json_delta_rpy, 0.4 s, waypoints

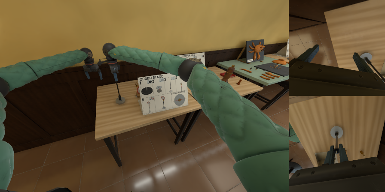R 787 301 239, 0 0 -100, 89 46 0, 15. L 880 539 183, 0 0 -100, 0 -100 0, 110. Camera 150 16 620, 76 7 -64, 10 -100 0

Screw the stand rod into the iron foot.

{"right": {"position": {"x": 0.5, "y": -0.1, "z": -2.8}, "rotation": {"roll": 0.2, "pitch": 0.2, "yaw": -30.0}, "grip": 0.26}, "left": {"position": {"x": 0.1, "y": 0.0, "z": 0.0}}}
